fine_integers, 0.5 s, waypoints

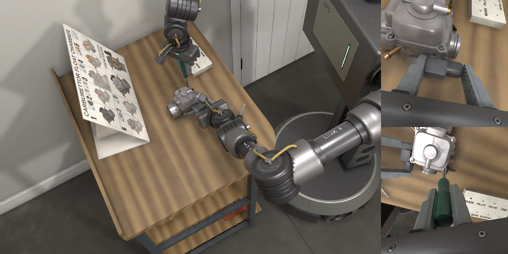R 548 -168 959, 0 -1 -100, 68 -73 0, 18. L 523 -86 834, 19 -79 -58, -97 -24 0, 50. Base. Camera 623 654 1989, -3 -50 -86, -96 26 -12
54814,-16841,95857,29172,11536,-56,1788,52310,-8608,83384,18714,-14595,9669,5032,0,0,0

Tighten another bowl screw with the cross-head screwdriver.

54782,-16173,95634,30793,-6597,-43,801,52334,-8617,83353,18705,-14658,9717,4093,0,4,1
